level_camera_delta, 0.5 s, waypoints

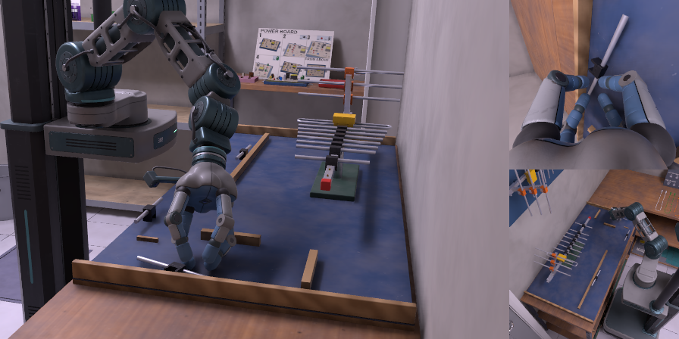R -75 402 831, -3 70 -72, 73 51 46, 29, tips 0 -24 157, 24 0 157, 0 23 158, -24 0 157. Base. Camera 445, 1 29 96, 100 -3 0

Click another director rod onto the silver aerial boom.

R489485500535514490519t500491500i510500500m500510500r490500500 B500500500
